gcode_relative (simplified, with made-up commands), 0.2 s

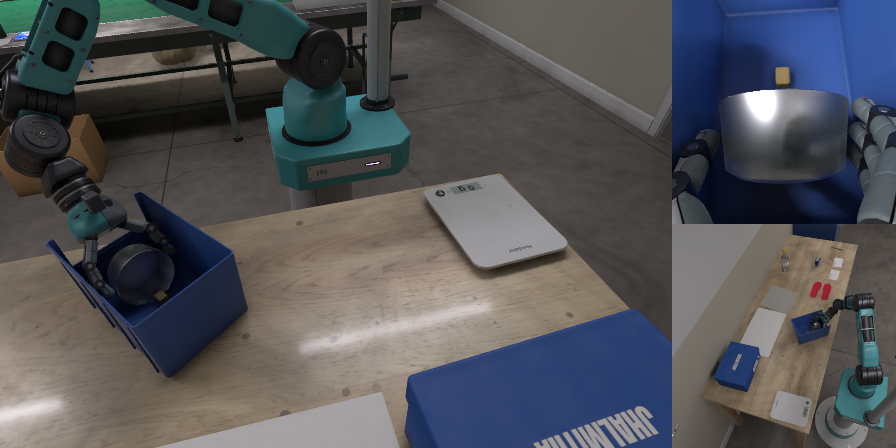R 385 -350 910, 53 43 -73, 64 -77 0, 94, tips 0 -55 121, 19 53 123, 0 54 123, -19 54 123. Camera 869 -121 1360, -74 13 -66, 22 97 -5

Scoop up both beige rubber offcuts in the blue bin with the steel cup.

G91 G1 X-0.1 Y0.1 Z0.3 A-3.6 B4.6 C-0.7 S94.8
